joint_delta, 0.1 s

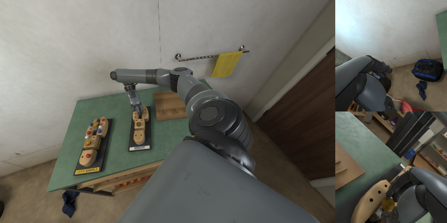R joints 55 55 -58 68 107 -105 -127, 537 -329 77, 0 0 -100, -86 50 0, 28, tips 16 25 123, 26 69 124, 6 69 124, -13 40 66. L joints -10 63 45 133 75 -98 20, 414 443 356, 0 0 -100, -100 0 0, 96, tips 17 13 122, 29 -106 123, 6 -107 125, -18 -107 121. Torso joints 658. Base. Head -52 50. Camera 97 -61 628, 39 -51 -77, -79 -61 0

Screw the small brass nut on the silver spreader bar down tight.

R494505502506502508514492t500504500i500496500m500496500r500500499 L500500500501500500501500
